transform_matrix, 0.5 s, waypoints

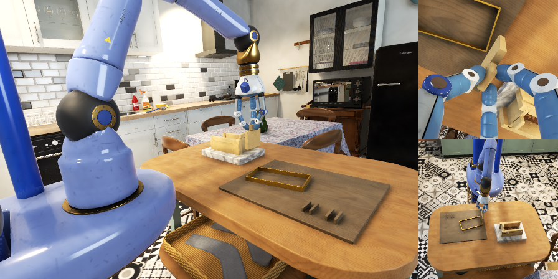R 498 -64 171, 0 -4 -100, 1 100 -4, 13, tips 0 -12 148, 14 9 147, -13 9 147. Base. Camera -56 -489 299, 64 73 -23, 74 -67 -8
matrix: -1.000 0.012 0.002 0.498 0.012 0.999 -0.043 -0.064 -0.003 -0.043 -0.999 0.171; gripper: 0.013; thumb: 0.000 -0.012 0.148; index: 0.014 0.009 0.147; middle: -0.013 0.009 0.147
base: 0.000 0.000 0.000

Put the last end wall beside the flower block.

matrix: -1.000 0.015 0.004 0.575 0.015 0.997 -0.072 0.113 -0.005 -0.072 -0.997 0.209; gripper: 0.000; thumb: 0.000 0.000 0.143; index: 0.009 -0.001 0.144; middle: -0.009 -0.001 0.144
